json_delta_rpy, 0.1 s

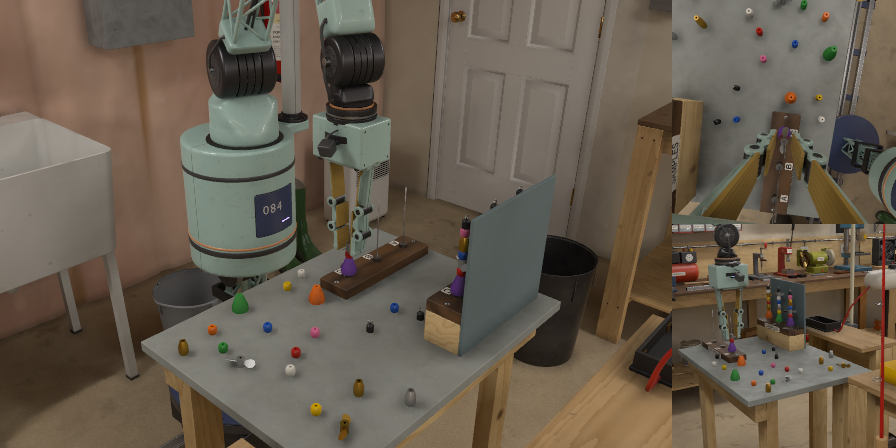R 561 -186 102, 0 0 -100, -100 0 0, 29. Camera 1332 -1043 682, -62 66 -43, 73 69 1

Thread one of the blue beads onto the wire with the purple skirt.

{"arm": {"position": {"x": 0.0, "y": -0.1, "z": 6.9}}}
